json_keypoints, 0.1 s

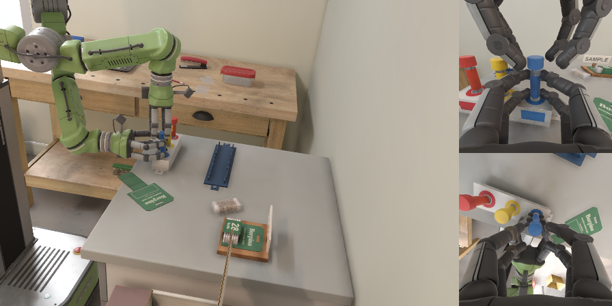R 553 -75 122, -1 -1 -100, 39 -92 0, 33, tips 19 -25 147, 18 24 147, -18 24 146, -18 -24 146. L 563 -71 68, 98 17 0, 17 -98 0, 11, tips 19 13 146, 18 -14 146, -18 -14 146, -18 13 146. Base. Camera 857 -1101 679, -8 86 -50, 98 15 11
{"right": {"points": [554.0, -74.0, 241.7, 542.5, -50.4, 121.6, 563.0, -99.3, 121.8], "thumb": [18.6, -24.7, 146.8], "index": [18.4, 24.2, 146.8], "middle": [-18.4, 24.2, 146.4], "ring": [-18.4, -24.4, 146.4]}, "left": {"points": [444.5, -92.3, 68.4, 565.3, -86.4, 68.4, 560.0, -56.2, 68.3], "thumb": [18.5, 12.7, 146.0], "index": [18.4, -14.0, 146.0], "middle": [-18.4, -13.8, 145.9], "ring": [-18.4, 13.3, 146.1]}, "base": [0.0, 0.0, 0.000]}

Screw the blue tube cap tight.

{"right": {"points": [560.1, -71.2, 238.0, 538.8, -51.9, 118.5, 559.3, -100.3, 118.6], "thumb": [18.6, -24.8, 146.8], "index": [18.4, 24.3, 146.8], "middle": [-18.4, 25.1, 146.6], "ring": [-18.4, -25.4, 146.6]}, "left": {"points": [443.7, -92.4, 68.8, 563.6, -81.4, 68.8, 560.2, -61.7, 68.8], "thumb": [18.5, 1.8, 141.3], "index": [18.4, 1.6, 140.0], "middle": [-18.4, 1.7, 139.3], "ring": [-18.4, -2.6, 138.7]}, "base": [0.0, -0.1, 0.000]}
